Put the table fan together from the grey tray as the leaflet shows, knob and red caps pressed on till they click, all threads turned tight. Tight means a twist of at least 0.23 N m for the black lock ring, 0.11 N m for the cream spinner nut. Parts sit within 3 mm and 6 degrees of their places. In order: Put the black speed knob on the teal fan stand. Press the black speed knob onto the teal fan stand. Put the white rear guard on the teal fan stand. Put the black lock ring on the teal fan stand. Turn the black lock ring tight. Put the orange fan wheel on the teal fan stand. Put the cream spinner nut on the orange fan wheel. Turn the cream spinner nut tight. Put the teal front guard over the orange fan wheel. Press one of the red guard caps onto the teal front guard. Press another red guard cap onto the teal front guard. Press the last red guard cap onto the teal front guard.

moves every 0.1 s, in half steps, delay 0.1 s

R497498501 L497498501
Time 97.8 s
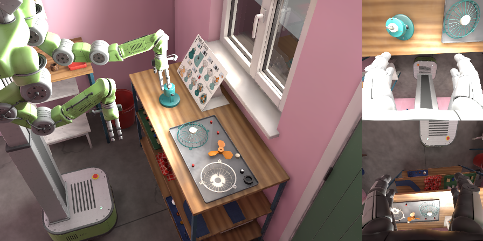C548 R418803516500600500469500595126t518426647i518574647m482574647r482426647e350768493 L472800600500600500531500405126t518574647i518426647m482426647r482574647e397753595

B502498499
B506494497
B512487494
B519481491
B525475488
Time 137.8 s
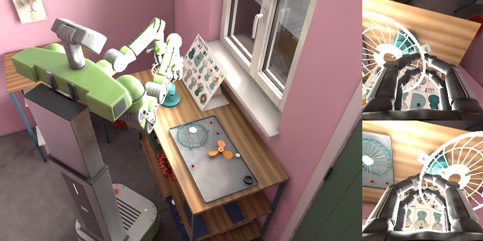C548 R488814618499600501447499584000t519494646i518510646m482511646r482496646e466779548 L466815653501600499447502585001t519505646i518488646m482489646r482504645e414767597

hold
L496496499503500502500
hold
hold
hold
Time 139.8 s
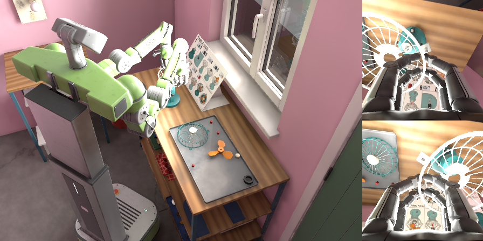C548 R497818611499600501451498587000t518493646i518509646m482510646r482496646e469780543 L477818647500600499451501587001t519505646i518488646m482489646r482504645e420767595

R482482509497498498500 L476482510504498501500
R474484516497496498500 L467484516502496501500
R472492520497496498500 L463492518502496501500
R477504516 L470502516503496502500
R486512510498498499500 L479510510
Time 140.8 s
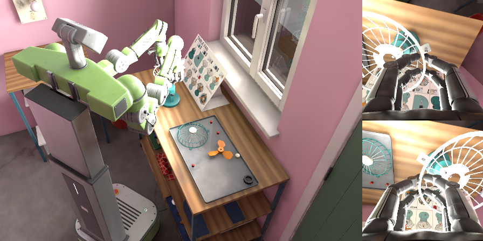C548 R491817617499600501448498585000t518494646i518509646m482510646r482496646e467779547 L469817652500600499448501586001t519505646i518487646m482489646r482504645e416768597

Re496466495
hold
hold
R499512494 L498510499
R499526494e500510500 L497524498
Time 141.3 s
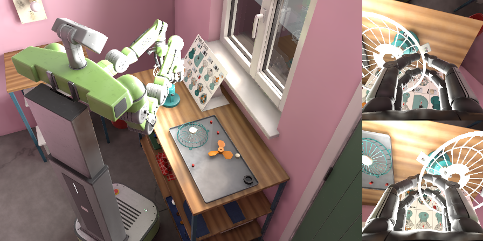C548 R490818617499600501448498585000t518494646i518509646m482510646r482496646e467780546 L469818652500600499448501586001t519505646i518487646m482489646r482504645e416769597

R501538496e498516499 L497536498e501514498
R501544496e501508503 L498542499e501528498
R499544497e500498500 L498544499e501532498
R499542497 L497540498
R498532496 L497530498
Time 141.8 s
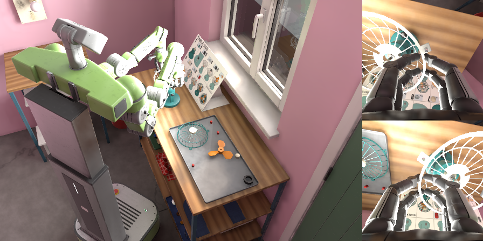C548 R491829617499600501448499585000t518494646i518509646m482510646r482496646e466783544 L469829652500600499449501586001t519505646i518487646m482489646r482504645e416775597

R499526494 L497524498
R501520496 L498516499
R499518497 L497516498
R499516497 L497516501
R499516497 L497514501
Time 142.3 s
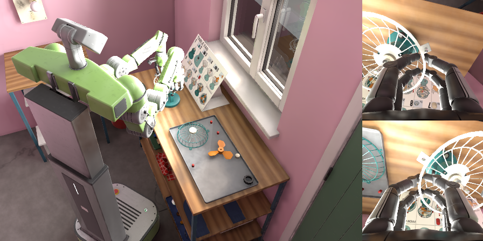C548 R490835617499600501448498585000t518494646i518509646m482510646r482496646e466787544 L469835652500600499448501586001t519505646i518487646m482489646r482504645e415778596

R499510497 L498506499i501516494m501518492r501482489
Re502526508 L497504498
hold
R499502497497502498500e500514510 Le503498499
hold
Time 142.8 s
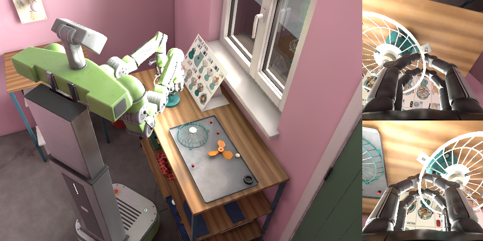C548 R490836616499600502448498586000t518494646i518509646m482510646r482496646e466791544 L469836652501600499449501586001t519505646i518488646m482489646r482504645e415778596

hold
Rt500511494i500488495m500487494r500511494 Lt499490496i501512496m501513495r501486493
Rt500504498i500496498m500495498r500504498 Lt500497499i500504499m500505499r500495498
Rt500499500i500501500m500501500r500499500 Lt500501500i500499500m500499500r500501500
R499504497t500499500i500501500m500501500r500499500 Li500499500r500501500
Rt500498500i500502500m500502500r500498500 L497504498502500501500t500502500i500498500m500498500r500502500
Rt500498500i500502500m500502500r500498500 Lt500503500i500498500m500498500r500503500
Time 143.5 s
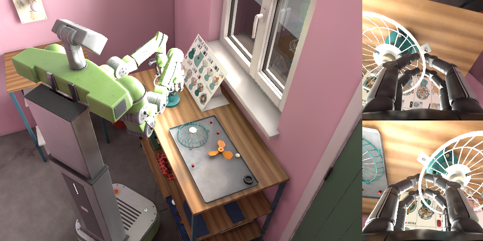C548 R491836616500600501449499586004t518492646i518511646m482512646r482495646e466791545 L469836652500600500449500586004t518506646i518486646m482487646r482506646e415779596

Rt500493500i500506500m500506500r500493500 Lt500508500i500494500m500494500r500508500
Rt500490500i500510500m500511500r500488500 Lt500511500i500490500m500491500r500511500
Ri500510500r500489500 Li500489500m500490500r500510501
Ri500505501m500504501r500492501 Li500495501m500496501r500507501
Ri500499501m500499501 Li500500501m500501501
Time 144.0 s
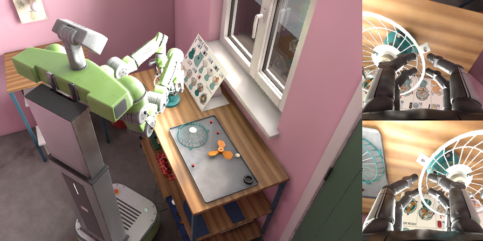C548 R491837616500600500449500586024t518482646i518521646m482522646r482484646e466791545 L469837652500600500449500586026t518518646i518476646m482477646r482516646e415779596

Rm500497501 Li500504500m500504500
Rm500497500r500499500 Lt500501500i500505500r500501500
Li500504500
hold
hold
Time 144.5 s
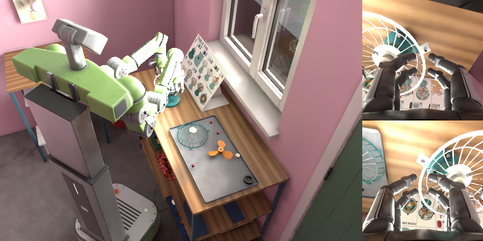C548 R491837616500600500449500586022t518481646i518519647m482520647r482481647e466791545 L469837652500600500449500586023t518519646i518480647m482480646r482519646e415779596

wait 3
L497498498
hold
hold
L498498496
R499486497 L498488496
R499466497 L498472496
R508450484t500494500i500506500m500505500r500494500 L497450498
R525444459t500488500i500511500m500511500r500488500 L497426498
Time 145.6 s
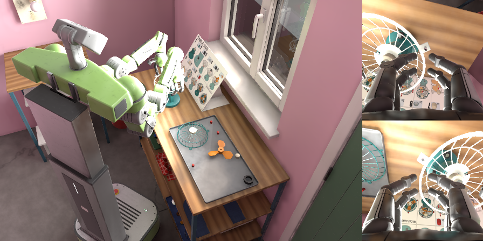C548 R491833616500600500449500586022t518481646i518519647m482519647r482481647e466789545 L469834652500600500448500586023t518519646i518480647m482480646r482519646e415778596

R547452431500502500500t500488500i500512500m500511500r500488500e515470460 L498416496e507470507
R564466406t500493500i500508500m500508500r500492500 L499420494500500500500
R575484394497504501500 L499434497
R576500392497504501500 L498454496
R575512394497504501500 L498472499
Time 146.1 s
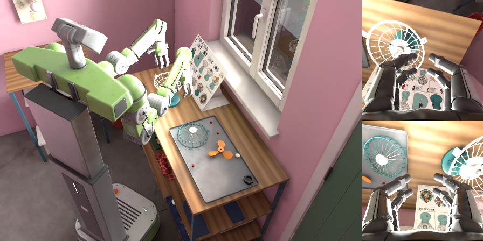C548 R506823594500600501451499587046t518469646i518531647m482531647r482469647e470785528 L469813652500600500448500586023t518519646i518480647m482480646r482519646e416768597

R574526395
R574532395498502499500e512514447
R571534396498504499500e511516452
R572534394
R572536394497504498500
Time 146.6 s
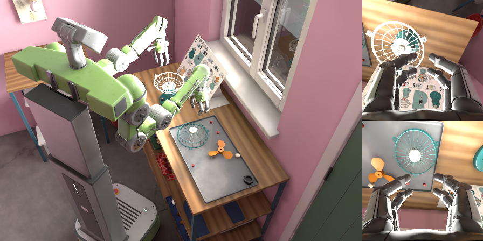C548 R527830566499600501453499588047t518469646i518531647m482531647r482469647e473790513 L469811652500600500449500586023t518519646i518480647m482480646r482519646e416767597

R572534394
R571534396498504499500
R573532397
R571534396498504499500
R571534396
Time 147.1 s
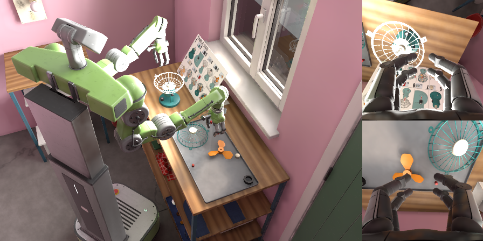C548 R547840537499600501456499590047t518469646i518531647m482531647r482469647e480794504 L469811652500600500449500586023t518519646i518480647m482480646r482519646e416767597

R570532398498504499500 L497498498
R572532399
R573534397499504497500e551498472
R571532396e527498485 Le498482499
R571532396499504497500
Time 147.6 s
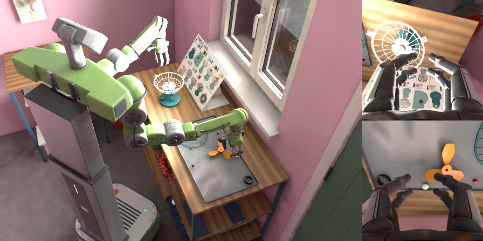C548 R567850509499600501459499591047t518469646i518531647m482531647r482469647e493794496 L469811652500600500448500586023t518519646i518480647m482480646r482519646e416765597

R568528404
R558524419499502497500
R543518437498502496500
R527512458
R514504476
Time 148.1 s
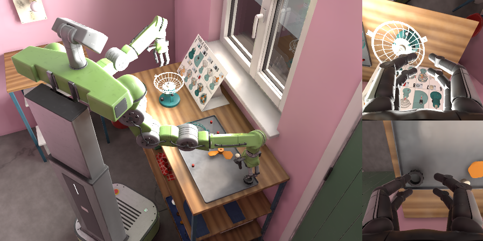C548 R583857487499600500461499592047t518469646i518531647m482531647r482469647e507791488 L469811651500600500449500586023t518519646i518480647m482480646r482519646e416765597

R504500491
R499498497
hold
hold
hold
hold
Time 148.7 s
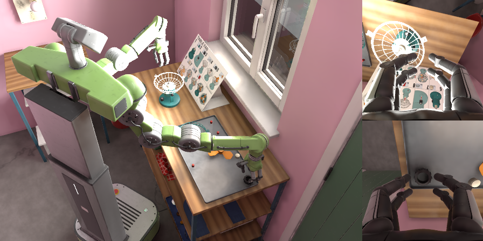C548 R585858485500600500461500592047t518469646i518531647m482531647r482469647e507791488 L469811652500600500449500586023t518519646i518480647m482480646r482519646e416765597

L496498499
R496496502
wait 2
R497498498
hold
R498504499e504512501
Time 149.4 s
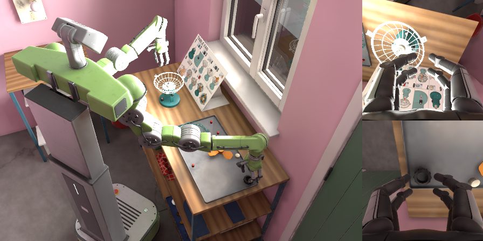C548 R585857485500600500461500592047t518469646i518531647m482531647r482469647e507791488 L469811652500600500449500586023t518519646i518480647m482480646r482519646e416765597

R499514502e506514502
R501526503 L496498499
R502534501
R497536501
R498526499
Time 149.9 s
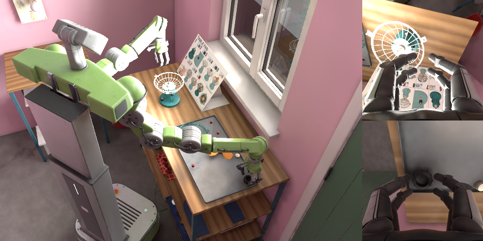C548 R585865485500600500461500592047t518469646i518531647m482531647r482469647e508794488 L469811652500600500449500586023t518519646i518480647m482480646r482519646e416765597

R497514501
R496504499
hold
hold
Rt500505500i500494500m500495500r500505500
hold
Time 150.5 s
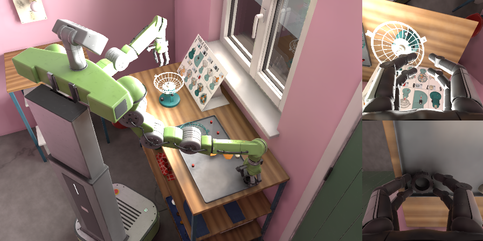C548 R585867485500600500461500592047t518469646i518531647m482531647r482469646e508795488 L469811652500600500448500586023t518519646i518480647m482480646r482519646e416765597

Rm500495500r500505500
Rt500505500i500494500m500495500r500505500
Ri500494500m500495500r500505500
Rt500505500i500494500m500495500r500505500
Rt500499500i500499500m500499500r500505500
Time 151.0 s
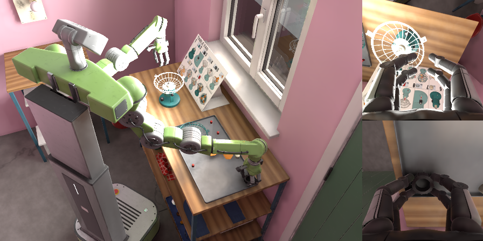C548 R585867485500600500461500592032t518476647i518524647m482524647r482477647e508795488 L469811652500600500449500586023t518519646i518480647m482480646r482519646e416765597

Rt500503499i500495498m500495499r500504499
Rt500509497i500487495m500488496r500511496
Rt500514496i500481493m500481494r500517494
Rt500510497i500485495m500486495r500513495
Rm500488496
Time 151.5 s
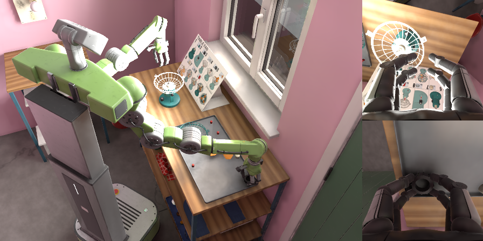C548 R585867485500600500461500592028t519478646i518521646m482521646r482479646e508795488 L469811652500600500449500586023t518519646i518480647m482480646r482519646e416765597

Rr500513496
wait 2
R497478501 L485508504
R494458505500496500500 L469518513
R473452532500474500500t499509497i500486495m500488496r500514495 L451532525
R450454563500450500500 L435544535
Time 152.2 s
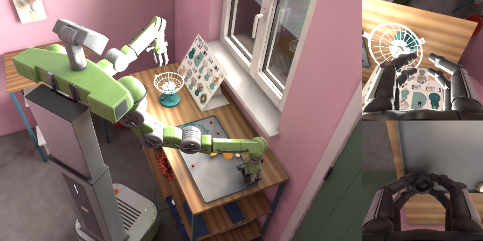C548 R585862486500600500458500591027t519478646i518521646m482520646r482479646e505794489 L465814654500600500448500586023t518519646i518480647m482480646r482519646e413769598

R434460586500432500500t499510496i500484494m500486495r500516494 L424554540
R429466597499422502500t499512496i500482494m500484495r500518494 L424552540
R427470600501418503500i500481493m500483494r500519493 L433546534
R427470600501418503500 L448538527
R426472597501418503500 L464526517
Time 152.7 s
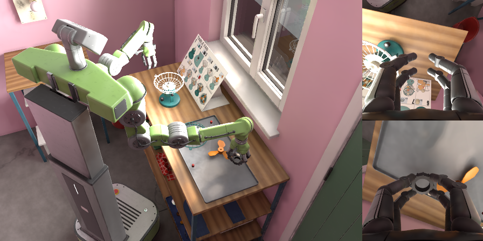C548 R567852511501600500410501544026t519479646i518521646m482520646r482479646e489795499 L447827665500600500449500586023t518519646i518480647m482480646r482519646e403778602

R425470599501416503500 L474514509
R425470599501416503500 L485506504
R426470602501418503500
R427470600502418501500e471494529
R425470599502418501500e477504530 Le502498501
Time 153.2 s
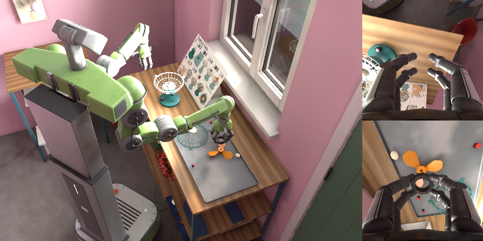C548 R547844538501600499405500468026t519479646i518521646m482521646r482479646e477792506 L442831667500600500448500586023t518519646i518480647m482480646r482519646e401780602

R424470601501418503500e480500533
R427470600501418503500e485490536
R427470600502418501500e488488538
R425470599502418501500e489488541
R426470597502418501500e493484549
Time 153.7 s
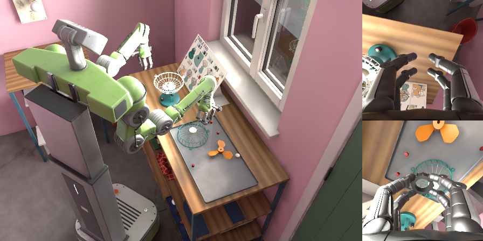C548 R530837564501600500448500414026t519479646i518521646m482520646r482479646e473791513 L442831667500600500449500586023t518519646i518480647m482480646r482519646e401780602

R426470597502418501500e494472552 Le501500503
R428468599502420501500
R428468599502420501500
R426470597502418501500
R426468597502418501500
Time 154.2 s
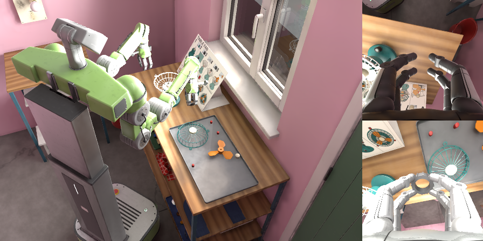C548 R508828594500600499531499405026t519479646i518521646m482520646r482479646e470781531 L442831667500600500448500586023t518519646i518480647m482480646r482519646e401780602

R426468597502420501500
R428468599503420499500e485470575
R429468597503420499500e485478579 Le502500504
R431470594502420501500e484476581 Le502494504
R439474582503428502500e484472569 L499496497e502490504
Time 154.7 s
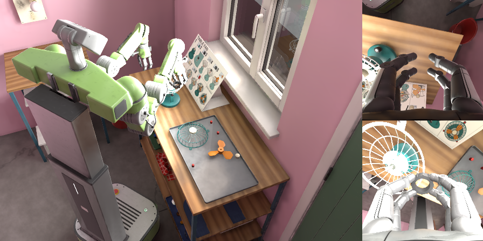C548 R489820621500600498589499454026t519479646i518521646m482520646r482479646e465771551 L442831667500600500448500586023t518519646i518480647m482480646r482519646e401780602

R452484564504440501500
R474500535504454501500t499513496i501481494m501483494r501518494
R490514510504466501500i501482494m501483494r501518494
R501514498503482499500i501482494m501483494r501518494
R503506495502494501500t499510496i501484495m501486495r501515495
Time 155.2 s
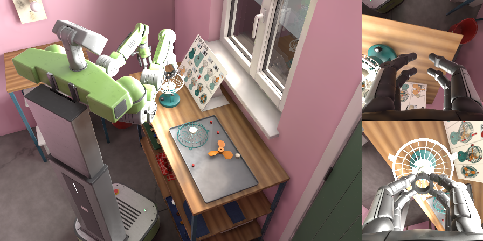C548 R479820633500600500600500498026t519479646i518521646m482520646r482479646e463768558 L442831667500600500449500586023t518519646i518480647m482480646r482519646e401779602

R502500497t499507497i501487496m501489496r501512496
Ri501487496m501489496r501512496
Ri501486496m501489497r501513496
Ri501486496m501490497r501514496
Ri501487496m501489497r501514496
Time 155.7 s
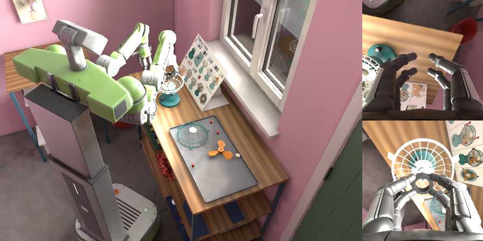C548 R480820633500600500600500500026t519479646i518521646m482520646r482479646e463769558 L442831667500600500449500586023t518519646i518480647m482480646r482519646e401779602

Ri501487496m501488496r501513496
R502498494i501487496m501488496r501513496 L501498496
R503500492i501487496m501488496r501513496 L503498495
Ri501487496m501488496r501513496
Ri501487496m501488496r501513496
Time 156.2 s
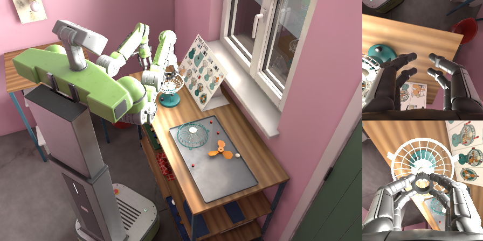C548 R480820633500600500600500499027t519479646i518521647m482521646r482479646e463769558 L443831667500600500449500586023t518519646i518480647m482480646r482519646e402779602

Ri501487496m501488496r501513496 L498498496
Ri501487496m501488496r501513496
R499502497i502487496m502488496r501513496
R498518499i502487496m502488496r502513496
R500532500i502487496m502488496r502513496
R500540500i502487496m502488496r502513496
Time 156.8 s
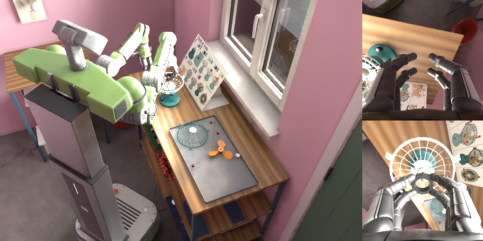C548 R480824633500600500600500499027t519479646i518521647m482521646r482479646e463771558 L443831667500600500449500586023t518519646i518480647m482480646r482519646e401779602

R500538500i502487496m502488496r502513496
R499538497i502487496m502488496r502513496
R498532496i502487496m502488496r502513496
R498524496i502487496m502488496r502513496
R499518497i502487496m502488496r502513496
